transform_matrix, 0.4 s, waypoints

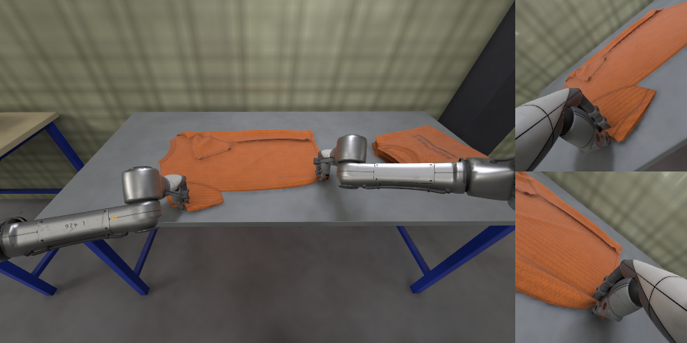R 715 -240 817, 2 0 -100, 100 0 2, 3, tips 17 40 136, 25 59 136, 7 59 136, -11 58 132. L 585 248 817, 2 0 -100, -100 0 -2, 3, tips 16 -38 135, 25 -56 136, 7 -58 136, -11 -55 132. Base. Head 0 42. Camera 138 0 1363, 74 0 -67, 0 -100 0
right matrix: -0.001 1.000 0.020 0.715 1.000 0.001 0.000 -0.240 0.000 0.020 -1.000 0.817; gripper: 0.003; thumb: 0.017 0.040 0.136; index: 0.025 0.059 0.136; middle: 0.007 0.059 0.136; ring: -0.011 0.058 0.132
left matrix: 0.004 -1.000 0.024 0.585 -1.000 -0.004 0.001 0.248 -0.001 -0.024 -1.000 0.817; gripper: 0.003; thumb: 0.016 -0.038 0.135; index: 0.025 -0.056 0.136; middle: 0.007 -0.058 0.136; ring: -0.011 -0.055 0.132
base: 0.000 0.000 0.000
head: 0.000 0.735

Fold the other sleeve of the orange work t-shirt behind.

right matrix: -0.001 1.000 0.018 0.718 1.000 0.001 0.000 -0.241 0.000 0.018 -1.000 0.816; gripper: 0.000; thumb: 0.018 0.046 0.134; index: 0.025 0.053 0.135; middle: 0.007 0.053 0.136; ring: -0.011 0.051 0.132
left matrix: 0.005 -1.000 0.022 0.588 -1.000 -0.005 0.001 0.248 -0.001 -0.022 -1.000 0.815; gripper: 0.000; thumb: 0.018 -0.050 0.132; index: 0.024 -0.048 0.134; middle: 0.007 -0.053 0.134; ring: -0.011 -0.051 0.132
